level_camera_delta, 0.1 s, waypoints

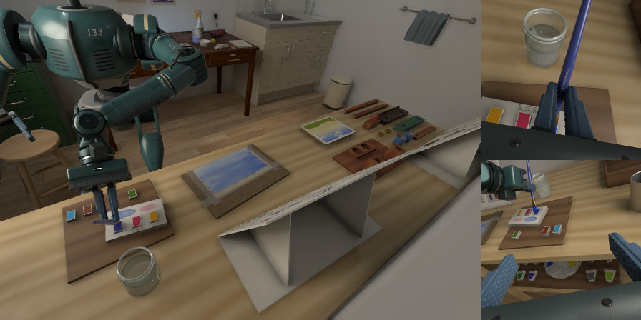R -565 389 442, 72 38 -57, -66 14 -74, 110. L -250 434 287, 30 66 -69, -92 -1 -40, 11. Base. Camera 531, 5 65 76, 100 -7 0

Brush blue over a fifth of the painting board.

R500500500 L508500483500500500489 B500500500
